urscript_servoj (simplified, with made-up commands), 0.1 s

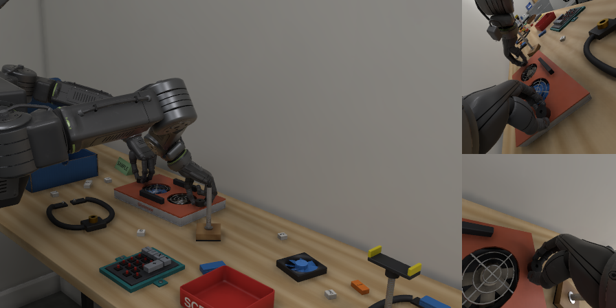R joints 99 6 -124 82 66 -71 115, 590 -28 43, 0 0 -100, 87 -49 0, 19, tips 14 23 104, 20 55 105, 5 55 105, -8 34 54, -18 33 48. L joints 84 51 -101 84 120 -50 -59, 545 206 43, 0 1 -100, -22 97 1, 19, tips 12 -24 104, 21 -55 105, 5 -55 105, -8 -34 53, -18 -33 48. Torso joints 671. Base. Camera -202 -1167 629, 59 75 -31, 79 -61 3
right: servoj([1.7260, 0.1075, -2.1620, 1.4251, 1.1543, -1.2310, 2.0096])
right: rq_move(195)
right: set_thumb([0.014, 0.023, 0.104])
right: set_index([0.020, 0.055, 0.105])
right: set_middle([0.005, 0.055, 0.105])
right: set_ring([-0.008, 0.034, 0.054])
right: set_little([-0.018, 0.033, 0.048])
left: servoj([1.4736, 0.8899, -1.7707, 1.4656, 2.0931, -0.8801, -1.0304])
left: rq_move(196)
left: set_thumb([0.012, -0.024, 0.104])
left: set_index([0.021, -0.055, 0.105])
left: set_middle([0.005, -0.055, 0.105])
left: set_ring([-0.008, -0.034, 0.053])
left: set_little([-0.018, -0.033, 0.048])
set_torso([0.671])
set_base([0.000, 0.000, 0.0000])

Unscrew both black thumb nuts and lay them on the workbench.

right: servoj([1.7205, 0.2454, -2.1389, 1.5488, 0.9916, -1.0092, 1.7223])
right: rq_move(242)
right: set_thumb([0.013, 0.033, 0.101])
right: set_index([0.019, 0.049, 0.104])
right: set_middle([0.005, 0.049, 0.103])
right: set_ring([-0.008, 0.034, 0.052])
right: set_little([-0.018, 0.033, 0.047])
left: servoj([1.6379, 0.9551, -2.0106, 1.7089, 1.6424, -0.5507, -0.1544])
left: rq_move(243)
left: set_thumb([0.014, -0.038, 0.100])
left: set_index([0.019, -0.047, 0.104])
left: set_middle([0.005, -0.048, 0.103])
left: set_ring([-0.008, -0.034, 0.051])
left: set_little([-0.017, -0.033, 0.046])
